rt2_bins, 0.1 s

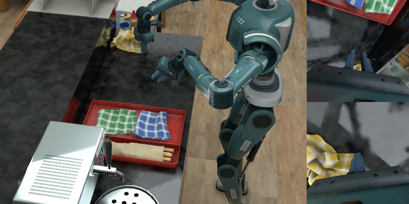R 559 -151 14, 1 0 -100, -71 70 -1, 0. L 443 199 128, 60 -24 -76, 80 8 60, 19. Base. Camera 247 1701 1359, 10 -73 -67, -99 -15 1

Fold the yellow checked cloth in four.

0 124 132 128 128 128 128 246 128 128 128 128 128 128 210 128 128 128
